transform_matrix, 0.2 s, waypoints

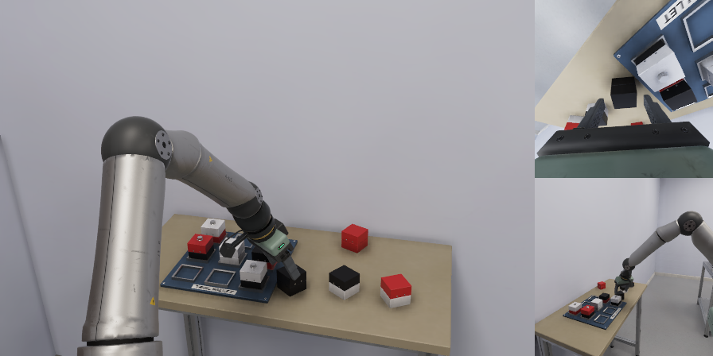R 658 -33 72, 34 -26 -90, 60 80 0, 70. Base. Camera -368 -335 775, 87 28 -41, 29 -96 -4
matrix: -0.719 0.605 0.343 0.658 0.546 0.797 -0.259 -0.033 -0.430 0.001 -0.903 0.072; gripper: 0.070
base: 0.000 0.000 0.000

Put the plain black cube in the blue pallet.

matrix: -0.720 0.604 0.343 0.671 0.545 0.797 -0.259 -0.039 -0.430 0.000 -0.903 0.043
base: -0.001 0.000 0.000
